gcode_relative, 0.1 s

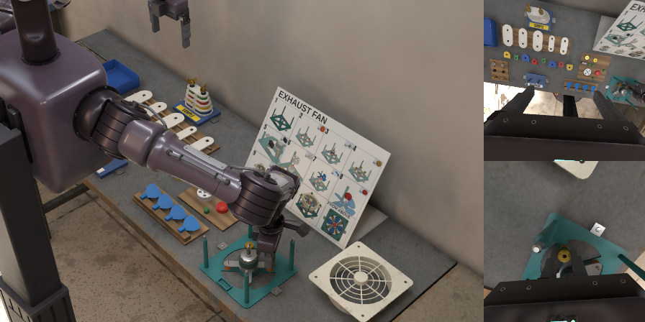R 374 -373 40, 0 0 -100, -89 -46 0, 23. L 510 114 467, 0 0 -100, 0 -100 0, 110. Base. Camera -576 -1173 1452, 55 52 -65, 68 -73 -1

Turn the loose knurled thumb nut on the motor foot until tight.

T1 G91 G1 X0.0 Y0.0 Z0.0 A0.0 B0.0 C-11.0 S19.9
